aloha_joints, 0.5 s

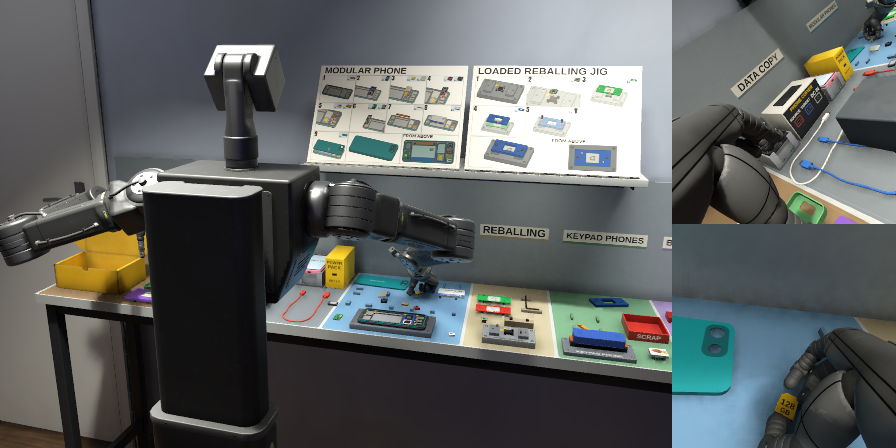R joints 65 39 -91 69 35 -40 99, 666 -249 0, 20 31 -93, 84 -54 0, 13, tips 14 21 90, 14 57 91, 6 36 62, -8 33 56, -18 32 50. L joints 132 117 -131 109 115 -57 -44, 386 422 171, 15 -30 -94, -81 51 -29, 81, tips 13 10 103, 18 -89 104, 3 -89 105, -11 -90 102, -24 -88 86. Torso joints 770. Base. Camera -995 -499 667, 92 28 -26, 29 -96 0
[2.312, 2.035, -2.284, 1.895, 2.012, -0.995, -0.762, 1.00, 0.013, 0.010, 0.103, 0.018, -0.089, 0.104, 0.003, -0.089, 0.105, -0.011, -0.090, 0.102, -0.024, -0.088, 0.086, 1.131, 0.684, -1.596, 1.207, 0.616, -0.697, 1.733, 0.16, 0.014, 0.021, 0.090, 0.014, 0.057, 0.091, 0.006, 0.036, 0.062, -0.008, 0.033, 0.056, -0.018, 0.032, 0.050, 0.770, 0.000, 0.000, 0.000]

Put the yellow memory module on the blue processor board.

[2.312, 2.035, -2.284, 1.895, 2.013, -0.994, -0.762, 1.00, 0.013, 0.010, 0.103, 0.018, -0.089, 0.104, 0.003, -0.089, 0.105, -0.011, -0.090, 0.102, -0.024, -0.088, 0.086, 1.129, 0.680, -1.595, 1.198, 0.614, -0.692, 1.732, 0.07, 0.015, 0.026, 0.090, 0.014, 0.051, 0.091, 0.005, 0.036, 0.062, -0.008, 0.033, 0.056, -0.018, 0.032, 0.050, 0.770, 0.000, 0.000, 0.000]
